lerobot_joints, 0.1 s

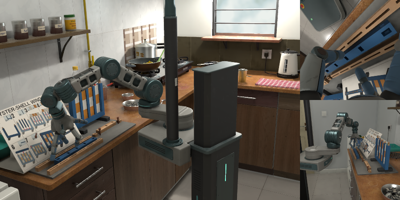R joints -19 -66 50 68 41 78 27, 331 445 903, 11 -32 -94, 94 34 0, 42, tips 0 -30 157, 126 0 135, 0 31 157, -127 0 135. Torso joints 587. Base. Camera -1015 1099 1548, 73 -62 -30, -66 -75 -4
{"j1.pos": -19.4, "j2.pos": -66.4, "j3.pos": 49.8, "j4.pos": 67.6, "j5.pos": 41.0, "j6.pos": 78.0, "j7.pos": 27.0, "grip.pos": 26, "thumb_x.pos": 0.0, "thumb_y.pos": -30.2, "thumb_z.pos": 157.3, "index_x.pos": 126.3, "index_y.pos": 0.0, "index_z.pos": 135.5, "middle_x.pos": 0.0, "middle_y.pos": 30.5, "middle_z.pos": 157.1, "ring_x.pos": -126.6, "ring_y.pos": 0.0, "ring_z.pos": 135.3, "t1.pos": 587.2, "forward.pos": 0.0, "left.pos": 0.0, "turn_left.pos": 0.0}

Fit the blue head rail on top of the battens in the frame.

{"j1.pos": -17.9, "j2.pos": -67.6, "j3.pos": 51.5, "j4.pos": 66.6, "j5.pos": 39.1, "j6.pos": 77.4, "j7.pos": 28.7, "grip.pos": 26, "thumb_x.pos": 0.0, "thumb_y.pos": -30.4, "thumb_z.pos": 157.4, "index_x.pos": 125.7, "index_y.pos": 0.0, "index_z.pos": 136.1, "middle_x.pos": 0.0, "middle_y.pos": 31.2, "middle_z.pos": 157.0, "ring_x.pos": -126.6, "ring_y.pos": 0.0, "ring_z.pos": 135.3, "t1.pos": 587.2, "forward.pos": 0.0, "left.pos": 0.0, "turn_left.pos": 0.0}
